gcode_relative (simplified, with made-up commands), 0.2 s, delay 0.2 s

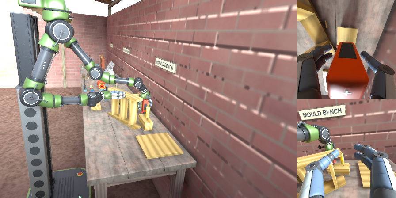R 468 -87 333, 100 6 4, 6 -100 0, 36, tips 0 -27 145, 12 26 147, -12 26 146. L 705 64 151, 1 0 -100, 100 0 1, 71, tips 0 45 146, 12 -44 146, -12 -43 146. Base. Camera 181 -1385 745, 34 89 -31, 94 -33 8

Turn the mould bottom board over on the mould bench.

T1 G91 G1 X0.0 Y0.0 Z0.0 A0.0 B0.0 C0.0 S36.5
T2 G91 G1 X0.0 Y0.0 Z45.3 A0.1 B0.2 C-0.2 S71.6
